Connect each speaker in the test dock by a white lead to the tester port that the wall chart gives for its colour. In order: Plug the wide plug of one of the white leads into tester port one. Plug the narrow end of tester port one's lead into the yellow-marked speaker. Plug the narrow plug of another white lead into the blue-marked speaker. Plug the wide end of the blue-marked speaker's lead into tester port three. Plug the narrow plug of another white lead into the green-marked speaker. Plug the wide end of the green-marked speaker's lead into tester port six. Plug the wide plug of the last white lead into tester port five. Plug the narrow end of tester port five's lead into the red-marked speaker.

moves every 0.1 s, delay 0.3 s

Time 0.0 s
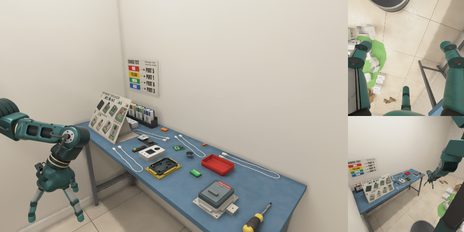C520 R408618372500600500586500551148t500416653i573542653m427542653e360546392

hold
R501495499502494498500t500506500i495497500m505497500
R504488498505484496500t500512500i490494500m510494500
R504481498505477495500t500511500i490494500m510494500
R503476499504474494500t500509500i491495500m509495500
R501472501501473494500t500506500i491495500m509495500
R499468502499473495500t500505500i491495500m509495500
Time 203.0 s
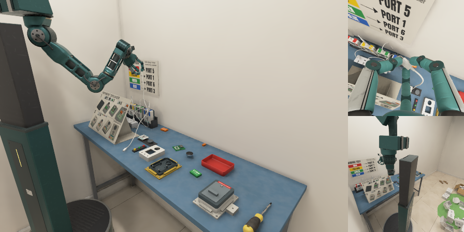C520 R437537586541572556568516429017t500482651i515509652m486508652e384547531

R479541535492485492500
R480541533491485492500
R482542530490485491500
R486544524488485490500
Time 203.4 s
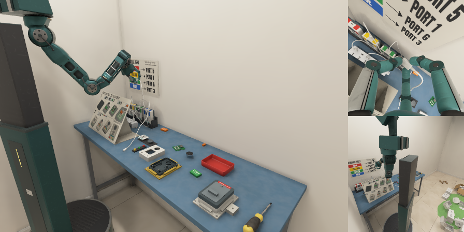C520 R428555602538573557584500445017t500482651i515509652m486508652e375553538

R491545517486485489500
R494545510485484489500
R497544504483483490500
R497543500482482491500
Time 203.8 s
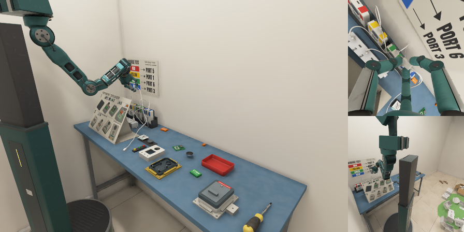C520 R422574614536577553592480466017t500482651i515509652m486508652e368555544

R496540499482481492500
R494538498482480494500
R493536498482479495500
R493536498483478496500
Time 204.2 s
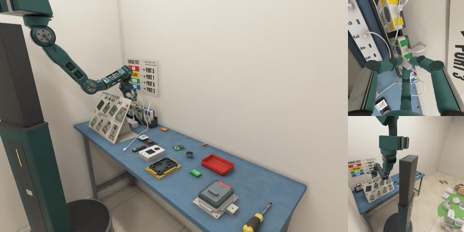C520 R420593615535584542592462498017t500482651i515509652m486508652e366554549

R491536497485477497500
R491535496486478498500
R492534495488479498500
R493528496491482498500
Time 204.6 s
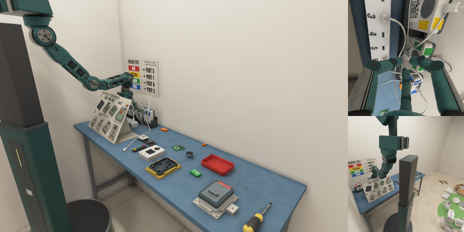C520 R417609614530590530584460537017t500482651i515509652m486508652e367551556

R496515498496490499500t500501500
R499504499499497500500
hold
hold
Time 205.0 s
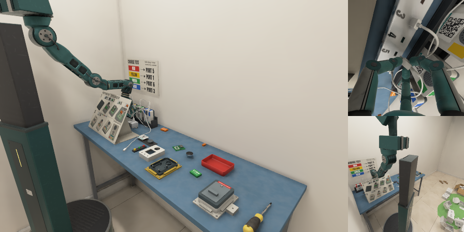C520 R414623612525594524568465565017t500483651i515509652m486508652e368547562

hold
R499503500
R499507499
R499507498
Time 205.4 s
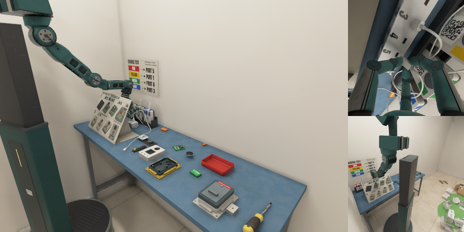C520 R414623611524594524567466565017t500483651i515509652m486508652e368546562

R501505498
R501504498
R502504498
R501504499
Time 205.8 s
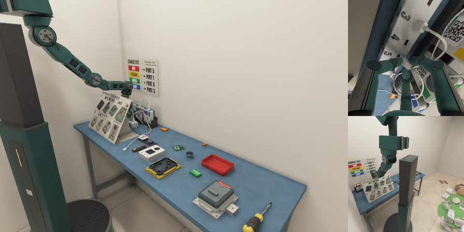C520 R413625611524594524567466565017t500483651i515509652m486508652e368546562

R500503499
R498501499499500500500
R497500498498500501500
R496499497498500502500t500501500
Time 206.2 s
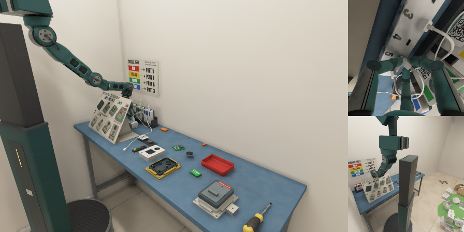C520 R414627610524594524568466565017t500483651i515509652m486508652e369546562

R496498497498500502500
R496499497
Rm505497498
R499500499500500501500i495497498
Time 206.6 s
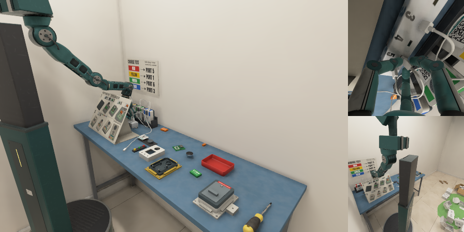C520 R413626609523595522568468566016t500484651i515509652m486508652e369545563

hold
hold
R500500500
R498500499
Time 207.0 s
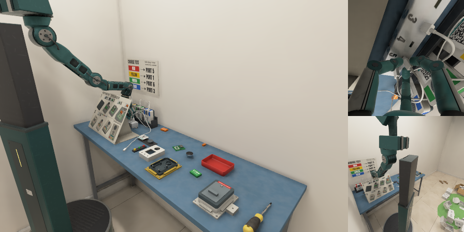C520 R412626609522595521568469566016t500484651i515509652m486508652e368546562

R497500497499500501500
R496500496498500502500
R496499496
R497500497499500501500
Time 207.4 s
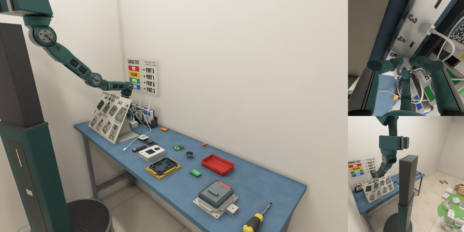C520 R412626609522595521568470566016t500484651i515508652m486508652e368546562

hold
hold
hold
hold
